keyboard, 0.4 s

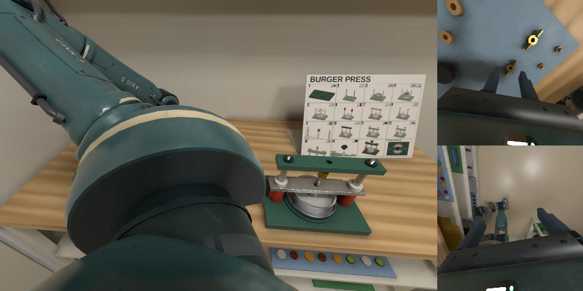R 350 220 -269, 0 100 0, 30 0 -95, 110. L -144 429 445, 0 100 0, 30 0 -95, 39. Base. Head 72 39. Camera 483, 0 64 77, 100 0 0

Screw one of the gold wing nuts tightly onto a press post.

L> f27 q1
